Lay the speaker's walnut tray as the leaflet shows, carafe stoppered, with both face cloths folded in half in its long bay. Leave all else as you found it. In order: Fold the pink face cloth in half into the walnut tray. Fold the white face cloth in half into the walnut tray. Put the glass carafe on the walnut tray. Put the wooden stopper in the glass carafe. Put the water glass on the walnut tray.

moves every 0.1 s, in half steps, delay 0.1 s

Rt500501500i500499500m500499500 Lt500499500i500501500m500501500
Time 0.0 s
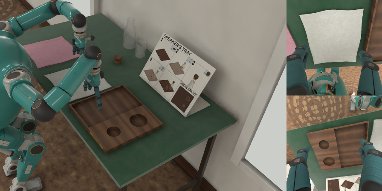C540 R466748539501600500451500587126t500425646i512574647m488574647e425724486 L438761633501600500548500412126t500575645i512426647m488426647e397717694

R498508505500498500500t500509500i500491500m500491500 L500502504500498500500t500491500i500509500m500509500
R498518514500494500500t500512500i500488500m500488500 L500504509500494500500t500488500i500512500m500512500
R497534530500488500500t500511500i500489500m500489500 L502508519500488500500t500489500i500511500m500511500
R495552549500482500500t500508499i500490499m500490499 L505512529500482500500t500492500i500511500m500511500
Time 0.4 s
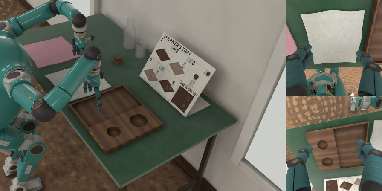C540 R466751541501600500449500586111t500435646i512563647m488563647e426724486 L438762634501600500551500414112t500565646i512436647m488436647e397717695

R489560565500478500500t500506500i500489500m500489500 L511516532500476500500t500493500i500511500m500511500
R484562574500472500500t500506500i500489500m500489500 L516516534500472500500t500494500i500511500m500511500
R479556581500468500500t500506500i500488500m500488500 L524514533500468500500t500494500i500511500m500511500
R472546586503466501500t500507500i500489500m500489500 L531514527500466500500t500494500i500511500m500511500
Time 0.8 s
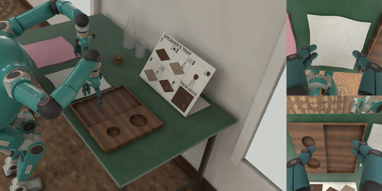C540 R463764556500600499433501574091t500443646i512551647m488551647e430724490 L441765642500600500567500425091t500557646i512449647m488449647e395719699

R467532589503466501500t500508500i500496500m500496500 L538514524500466500500t500493500i500510500m500510500
R465520590500464500500t500508500i500495500m500495500 L542512522500464500500t500492500i500504500m500504500
R463512590500464500500t500509500i500496500m500496500 L543512521502464499500t500491500i500503500m500503500
R462506589503464501500t500498500i500499500m500499500 L542512522502464499500t500495500i500500499m500500499
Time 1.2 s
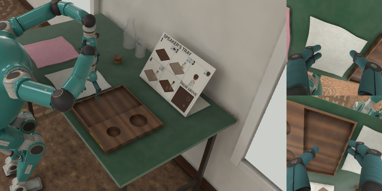C540 R456771576501600499416501554074t500452646i512543647m488543647e440723501 L449768647500600500584500446073t500548646i512458647m488458647e396721698

R463502586503466501500t500505499i500493499m500493499 L537510522500466500500t500497499i500507499m500507499
R466500583500468500500t500502500i500499500m500499500e537496578 L534510521500468500500i500501500m500501500
R472500567500472500500t500504500e528500564 L527510520501472497500t500496499i500503500m500503500
R478500548501480502500t500504500i500499500m500499500e516496543 L518506516501480497500t500497500i500498500m500498500
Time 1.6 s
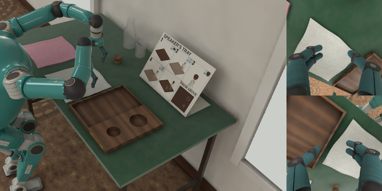C540 R448771594500600499405501531066t500456646i512539647m488539647e450721518 L457770652499600500595501469065t500544645i512462646m488462646e398722696

R489498528503490501500t500503500i500501500m500501500e506492526 L511502508500490500500
R495500509t500502500 L504502503500496500500
hold
R500500500500500500500 L500500500
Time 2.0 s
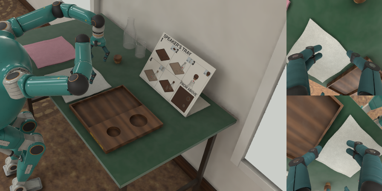C540 R446771599500600500403500524064t500459646i512540647m488540647e452721525 L459771653500600500597500476064t500541645i512460646m488460646e399722695

hold
hold
B500500503
B500500510
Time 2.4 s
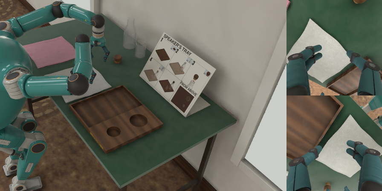C540 R446771599500600500403500524064t500459646i512540647m488540647e452721525 L459771654500600500597500476064t500541645i512460646m488460646e399722695

B499500520
R500500500 B499500530
B499500540
B499500548
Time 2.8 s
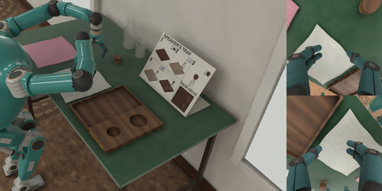C540 R445771607500600500401500517064t500459646i512540647m488540647e455721531 L454771662500600500599500483064t500541645i512460646m488460646e392722699

B498500556
B498499562
B498499568
B498500573
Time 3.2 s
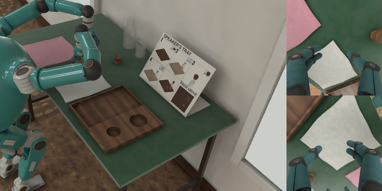C540 R440771626500600500400500499064t500459646i512540647m488540647e463721552 L440771682500600500600500501064t500541645i512460646m488460646e373722706

B497500576
B497500578
B498499579
B498499578
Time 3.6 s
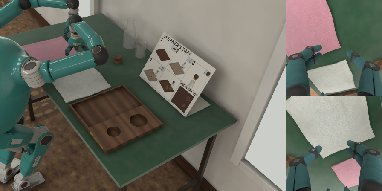C540 R428771649500600500403500475064t500459646i512540647m488540647e469721582 L415771703500600500597500525064t500541645i512460646m488460646e345722711

B498500576
B498500572
B498500568
B498500563
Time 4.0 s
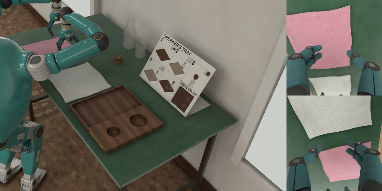C540 R412771668500600500411500454064t500459646i512540647m488540647e467721613 L387771718500600500589500546064t500541645i512460646m488460646e317722710

B498500556
B498499549
B498499540
B499500531
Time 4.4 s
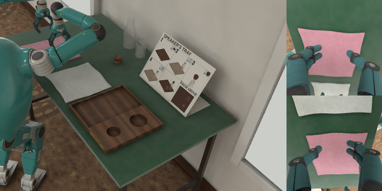C540 R398771680500600500420500440064t500459646i512540647m488540647e461721635 L365771724500600500580500560064t500541645i512460646m488460646e296722704

B500500521
B500500511
hold
hold
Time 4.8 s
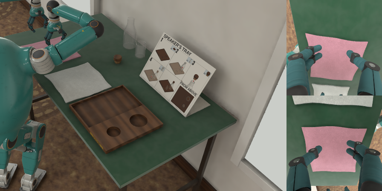C540 R393771683500600500424500435064t500459646i512540647m488540647e457721644 L357771725500600500576500565064t500541645i512460646m488460646e288722701

hold
hold
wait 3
R501512497500502500500 L502512499500502500500
R500526496 L504524500
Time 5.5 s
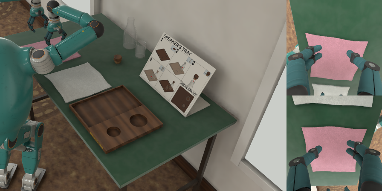C540 R394771683500600500424500436064t500459646i512540647m488540647e457721644 L358771725500600500576500565064t500541645i512460646m488460646e288722701

R501544493500504500500 L504540500498504501500
R500556491498506501500 L506550499498506501500
R500558491498506501500 L507554501500506500500
R501554493 L504552500501504502500
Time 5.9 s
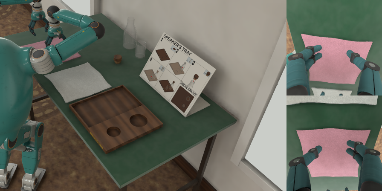C540 R394780681500600499422499438064t500459646i512540647m488540647e458722643 L359779725500600499578501562064t500541645i512460646m488460646e289727702

R502550495501502502500 L504546500500504500500
R500544496501502502500e499496498 L502542499
R499536498500502500500e496492502 L502538499
R500530500 L500532500
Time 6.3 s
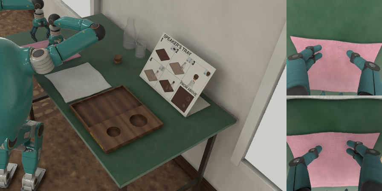C540 R394791680499600499420499440064t500459646i512540647m488540647e459724643 L360790725499600499580501560064t500541645i512460646m488460646e289732703

R502524499 L500522500
R500514500 L500514500
hold
hold
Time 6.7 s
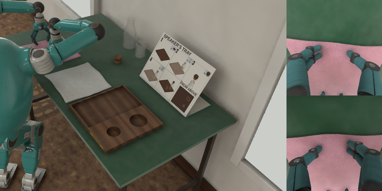C540 R394796680499600499420499440064t500459646i512540647m488540647e458724644 L360795725499600499580501560064t500541645i512460646m488460646e289735703

R500504500
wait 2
L500504500
R500506500 L500506500
L500508500
L500510500
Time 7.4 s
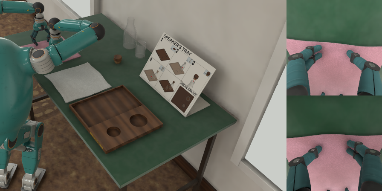C540 R394796680499600500420499440064t500459646i512540646m488540647e459724644 L360795725500600500580500560064t500541645i512460646m488460646e289735703

L500508500499500503500
Li500500501m500500501
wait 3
L498508501500500500500
Rt500505500i500495500m500495500 Lt500495500i500505500m500505500
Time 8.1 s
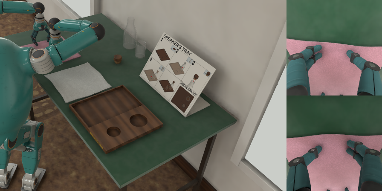C540 R394796680499600500420499440064t500459646i512540646m488540646e459724644 L360795725499600500580501560064t500541645i512460647m488460647e290735703

hold
hold
Rt500505500i500495500m500495500 L500510500t500495500i500505500m500505500
hold
Rt500505500i500495500m500495500 Lt500499500i500501500m500501500
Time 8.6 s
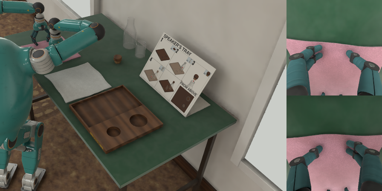C540 R394796680499600499420499440060t500461646i512538647m488538647e459724644 L360795725499600500580501560062t500540645i512461647m488461647e290735703

Rt500505500m500495500 L501508502t500490499i500508499m500508499
Rt500501500i500495500 Lt500479496i500516497m500516497
Ri500499500m500495500 Lt500471493i500522496m500522496
Rt500510498i500493499m500493499 Lt500474492i500521495m500521495
Rt500521495i500485497m500485497 L500506500t500480494i500519496m500519496
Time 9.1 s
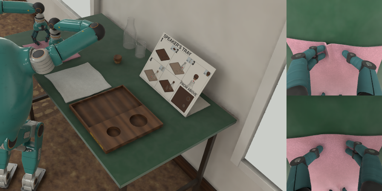C540 R394796680499600499420499440059t500462646i512538647m488537647e459724644 L360796725499600500580501560034t500524643i512473645m488473645e290735703

Rt500529492i500478496m500479496 L501506502t500487496i500516496m500516496
Rt500525492i500478495m500479495 Lt500491498i500512498m500513497
R502506499t500518494i500481496m500482496 L501504502t500492498i500510498m500511498
Rt500511497i500485497m500485497 L501506502t500491497i500511497
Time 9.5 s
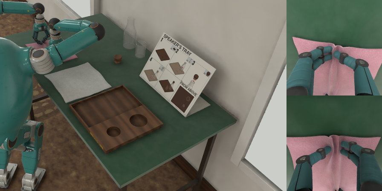C540 R394797680499600499420499440016t500488639i512521643m488520643e459724644 L360797725499600499580501560001t500506638i512488642m488489642e290736703

R501504502t500508499i500489498m500488498 L501508502t500490497i500512497m500511497
Rt500509498i500489498m500489498 Lt500489496i500513496m500512496
R503506501t500510497i500488497m500488497 Lt500489495i500514496m500513496
Rt500511495i500487496m500487495 Lt500488494i500514495
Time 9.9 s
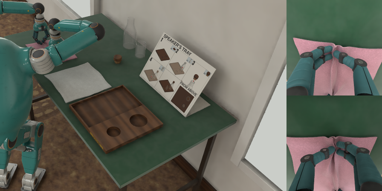C540 R393797679499600499420499440002t500493640i512513644m488512644e458724644 L360796725499600500580501560000t500506640i512488644m488489644e290736703

Rt500512495i500486496m500487495 Li500515495m500514495
R504508503t500513494i500486495m500486495 L501508502t500487494
Li500515494m500514494
Rt500513494i500485495 Li500515494
Lt500486493i500516494m500515494
R504508503t500514493i500485494m500485494
Ri500484494
Li500516493
L501498502t500489494i500513494m500512494
L501494502t500502500i500501499m500500499
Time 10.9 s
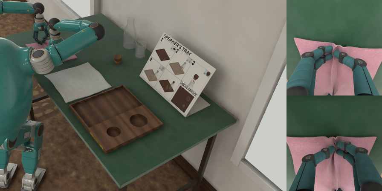C540 R393796679499600499420499440001t500494641i512512645m488511645e458724644 L360796725499600500580501560000t500506641i512489645m488490645e290736703

L504492505t500519504i500486501m500486501
L508490507t500524505i500481502m500481502
L513492509t500522504i500482502m500481502
L514498511t500511501i500490501m500490501
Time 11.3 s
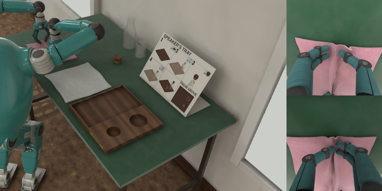C540 R394796680499600499420499440001t500494641i512512645m488511645e458724644 L361794726499600500580501560031t500525645i512476646m488477646e291735703

L511500508
Li500499500
L503502501
hold
hold
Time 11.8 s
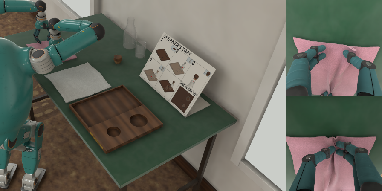C540 R394796680499600499420499440001t500494641i512512645m488511645e458724644 L363794727499600500580501560044t500531645i512470647m488470647e293735703

hold
hold
hold
L502502504
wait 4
L500504500
L500506500
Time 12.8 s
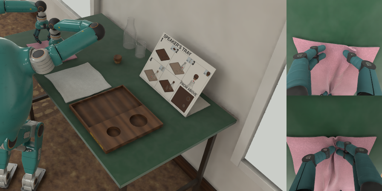C540 R394796680499600499420498440001t500494641i512512645m488511645e458724644 L363794727499600500580501560044t500531645i512470647m488470647e293735703

L501508502
L501508502
L501508502
hold
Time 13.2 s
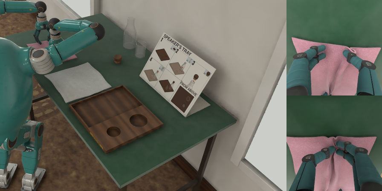C540 R394796680499600499420498440001t500494641i512512645m488511645e458724644 L363795727499600500580501560044t500531645i512470647m488470647e293735703

hold
Rm500485493 L494506496
L486506489
L476506483t500499500
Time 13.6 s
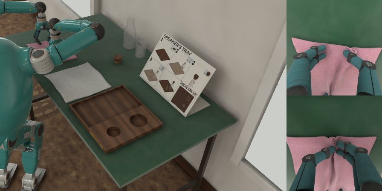C540 R394796680499600499420498440001t500494641i512513645m488511645e458724644 L362795727499600500580500560045t500533646i512471647m488471646e293736703

L474506482i500499500
L474506482t500497500m500498500
L473506480t500496500i500498500
L471506481m500496501
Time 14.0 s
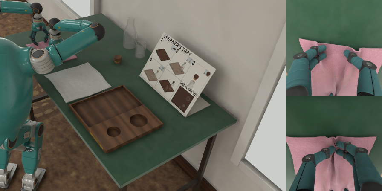C540 R394796680499600499420498440001t500494641i512513645m488511645e458724644 L357795723500600500580500560045t500533646i512472646m488472646e286735704

L472506482t500496499i500497500
L478506486t500496499m500496501
L488506493t500496499i500497500m500496501
Lt500496500i500497501
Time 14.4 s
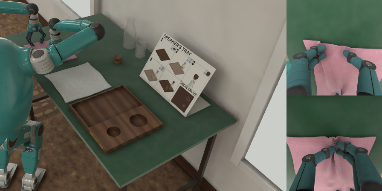C540 R394796680499600499420498440001t500494641i512512645m488511645e458724644 L352795720500600500580500560043t500531645i512471646m488472646e280734704

Li500497501m500495501
L497506499i500497501
L501496502t500507500i500488501m500485501
L501490502t500511500i500484500m500481500
L505482506498502501500t500512499i500486499m500482499
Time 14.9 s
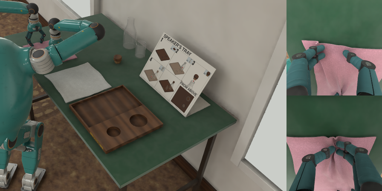C540 R394796680499600499420498440001t500494641i512513645m488511645e458724644 L352794720499600500580501560051t500533646i512465647m488465647e280734704

L515474513t500506500i500497500m500488499
L523474516498500501500i500502500m500500499
L526484518i500504500m500506500
L524492517m500508500
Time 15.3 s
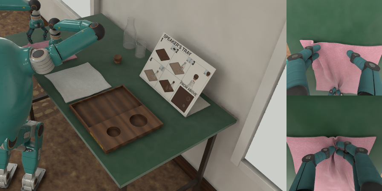C540 R394796680499600499420499440001t500494641i512513645m488511645e458724644 L356789722499600499580502560069t500542646i512458647m488453646e284732704

L516496515
L509498509
hold
hold
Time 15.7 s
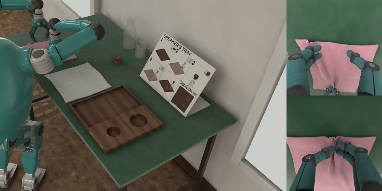C540 R394796680499600499420498440001t500494641i512513645m488511645e458724644 L359788724499600498580502560065t500541646i512459646m488459646e289732703

hold
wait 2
L499508498
L497516495
L497524493
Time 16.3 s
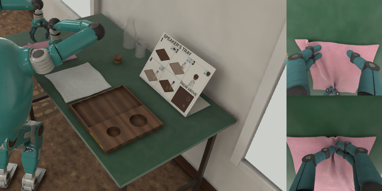C540 R394796680499600499420498440001t500494641i512513645m488511645e458724644 L359790724499600499580502560065t500541646i512459646m488459646e289732703

L497528493
L498524496
L500516500
L502508499
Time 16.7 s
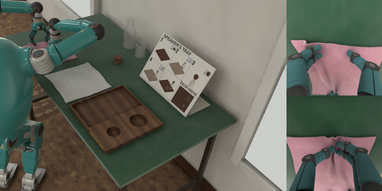C540 R394796680499600499420498440001t500494641i512513645m488511645e458724644 L358794723499600499580502560065t500541646i512459646m488459646e287735704

hold
L501502502
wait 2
L500504500
L500508500
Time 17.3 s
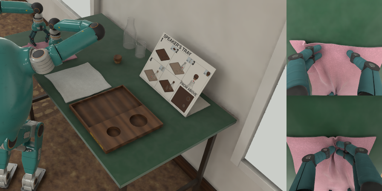C540 R394796680499600499420498440001t500494641i512513645m488511645e458724644 L358795723499600499580502560065t500541646i512459646m488459646e287735704

L501510502
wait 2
L500510500m500501501
hold
Li500501501
Li500502500
hold
Lm500501500
hold
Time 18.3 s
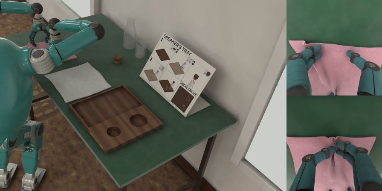C540 R394796679499600499420499440001t500494641i512513645m488511645e458724644 L358795723499600499580501560064t500541645i512460647m488460647e287736704

Lt500496500i500505500m500505500
Lt500495500
hold
Lt500495500i500505500m500505500
Lt500499500i500505500
hold
Li500505500m500505500
Lt500499500i500505500
Li500505500
Li500505500m500500499
Lt500499500i500505500
Li500505500
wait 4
Lt500495500i500504499m500503500
Lt500485498i500512498m500511499
Lt500475495i500519496m500519498
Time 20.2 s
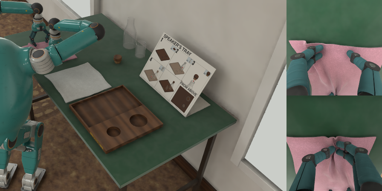C540 R394796679499600499420499440001t500494641i512513645m488511645e458724644 L358795722499600499580501560062t500541645i512464647m488461646e287736704

Lt500471493i500522495m500521496
L498510501t500475493i500520495m500519496
Lt500482494i500517496m500517496
L501506502t500488497i500514497m500514497
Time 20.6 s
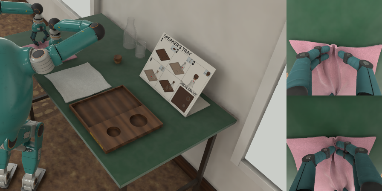C540 R394796679499600499420499440001t500494641i512513645m488511645e458724644 L358796722499600499580502560015t500514640i512484643m488481643e287736704

Lt500490497i500513497m500512497
Lt500489497i500513497
Lt500488496i500514496m500511497
Lt500487495i500515495m500511497
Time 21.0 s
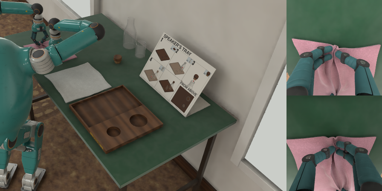C540 R394796679499600499420499440001t500494641i512513645m488511645e458724644 L358796722499600499580502560005t500510640i512488643m488488643e287736704

Lt500486494i500516494m500512496
R504502503 L501502502i500516494m500513495
R504494503 L501494502i500516494
R501484502t500515492 L501484502t500485493i500517494m500513495
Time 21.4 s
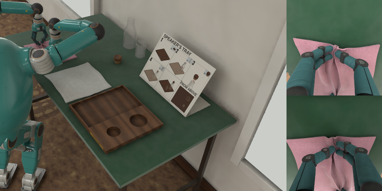C540 R394796680499600499420499440000t500494641i512512645m488511645e458724644 L358796722498600499580502560004t500510642i512489645m488489644e287736704

R500472500i500484493m500485494 L501472502m500513495
R500462500 L501462502t500484492i500516493
R500454500i500484493 L500454500t500483491i500517492m500513495
R498440501m500485493 L500440500
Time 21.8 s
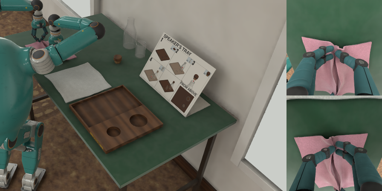C540 R394789680499600499420499440000t500494641i512511645m488510645e459722643 L358789723499600499580502560002t500510642i512491645m488491644e287733703

R500426500t500516492e498484492 L500424500t500482491
R500416500e497482493 L500416500
R500412500i500484493m500485493e494482496 L502412499m500513494
R498416501m500484493 L501418502
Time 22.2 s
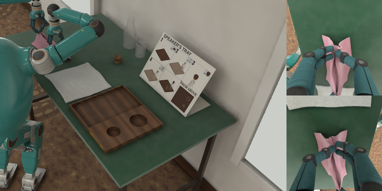C540 R394772680499600500420499440000t500494642i512511645m488510645e458718641 L358772723499600499580502560002t500510643i512491645m488491644e288725702

R500428500t500516491i500483492 L500430500i500517492
R500442500 L500442500
R500456500t500517491 L500454500
R500470500m500484492 L500470500
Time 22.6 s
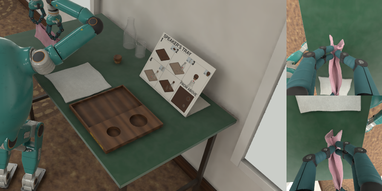C540 R394757680499600499420499440000t500494642i512511645m488509645e456714640 L358757723499600498580502560002t500510643i512491645m488491644e291717699

R500482500 L502482499
Ri500483492
hold
hold
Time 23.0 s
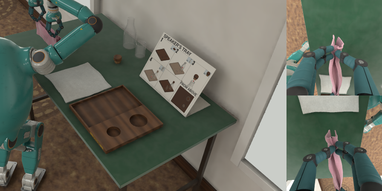C540 R394754680499600499420499440000t500494642i512511645m488509646e456712640 L358754722499600499580502559002t500510643i512491645m488491644e292715698

hold
hold
B498498500
B495495500
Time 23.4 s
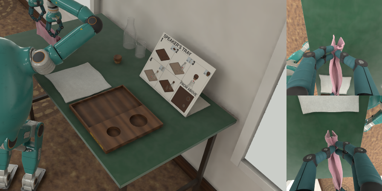C540 R394754680499600499420499440000t500494642i512511645m488509646e456712640 L358754722499600498580502559002t500510643i512491645m488491644e292715698

L502498499 B490490500
L502498499 B486486500
B482482500
B479479500
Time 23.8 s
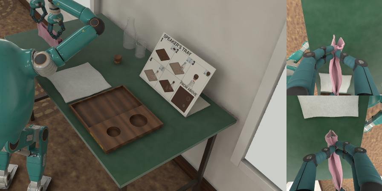C540 R398754674499600499420499440000t500494642i512511645m488509646e459712636 L362754717499600498580502560002t500510643i512491645m488491644e295715694

B475476500
B472473499
B470470499
B468468500
